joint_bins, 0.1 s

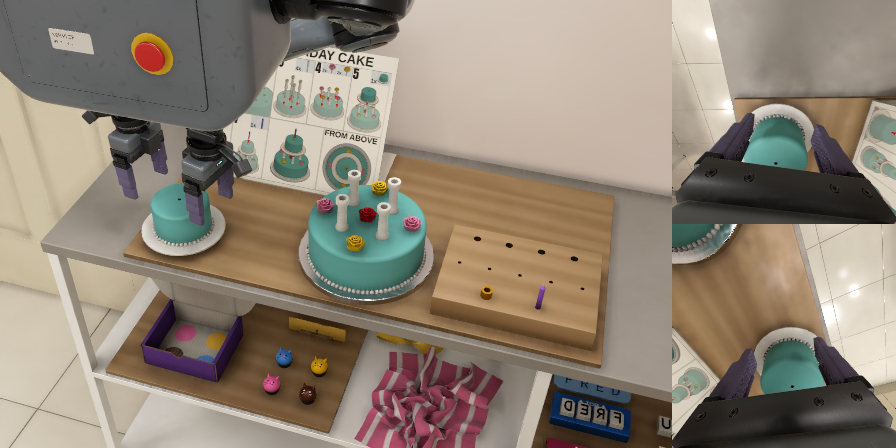R joints 58 -7 -113 75 -60 -27 94, 291 94 116, 2 5 -100, -97 22 0, 80. L joints 54 49 -104 101 -50 -27 31, 324 246 116, -1 -5 -100, 98 -22 0, 80. Torso joints 728. Base. Camera -750 -444 1054, 73 21 -65, 28 -96 1

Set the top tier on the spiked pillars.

122 130 123 121 138 127 120 218 122 125 126 115 138 131 118 217 128 128 128 128
